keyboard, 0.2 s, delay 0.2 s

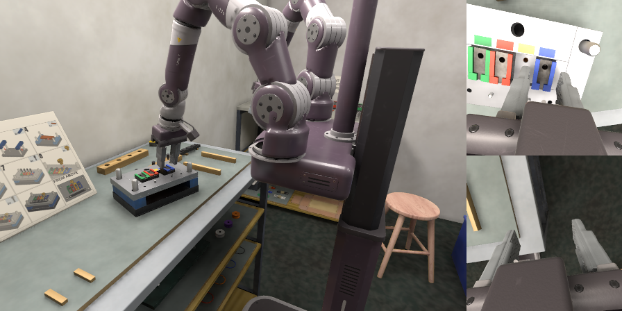R 106 266 1240, -27 96 12, 44 1 90, 70. L -195 347 819, -16 98 15, 70 1 71, 36. Base. Camera 462, 1 36 93, 100 -3 0

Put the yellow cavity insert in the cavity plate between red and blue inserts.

L> r9
